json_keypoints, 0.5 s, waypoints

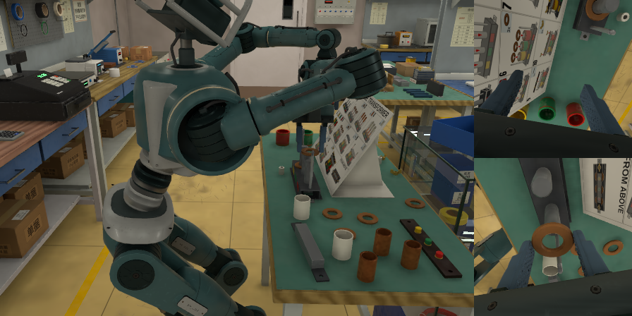R 363 -5 135, -5 -17 -99, 97 -26 -1, 51. L 490 196 198, 0 0 -100, -96 27 0, 74. Base. Camera -86 -971 525, 22 90 -37, 97 -24 0
{"right": {"points": [369.1, 14.8, 253.3, 329.0, 4.0, 135.3, 397.4, -14.1, 134.9]}, "left": {"points": [489.8, 195.8, 318.4, 444.8, 208.2, 198.3, 535.2, 183.2, 198.5]}, "base": [0.0, 0.0, 0.000]}

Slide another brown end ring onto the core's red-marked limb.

{"right": {"points": [368.9, 14.6, 212.5, 331.2, 3.2, 94.5, 395.0, -13.6, 94.2]}, "left": {"points": [489.9, 195.8, 318.4, 444.8, 208.3, 198.3, 535.2, 183.2, 198.4]}, "base": [-0.2, 0.0, 0.000]}
